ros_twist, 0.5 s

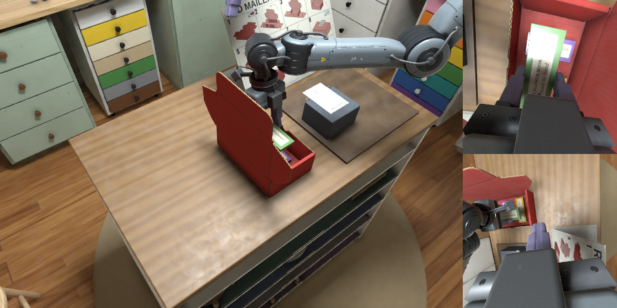R 465 -202 315, 41 25 -88, 6 -97 -25, 0. L 511 26 110, 0 24 -97, 100 1 0, 49. Base. Camera 972 489 787, -37 -51 -78, -81 59 0

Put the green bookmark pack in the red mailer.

right_twist: {linear: {x: 0.000, y: 0.000, z: 0.000}, angular: {x: 0.00, y: 0.00, z: 0.00}}
right_gripper: {position: 0.000}
left_twist: {linear: {x: 0.009, y: 0.001, z: -0.118}, angular: {x: 0.00, y: 0.00, z: 0.00}}
left_gripper: {position: 0.044}
cmd_vel: {linear: {x: 0.000, y: 0.000}, angular: {z: 0.000}}
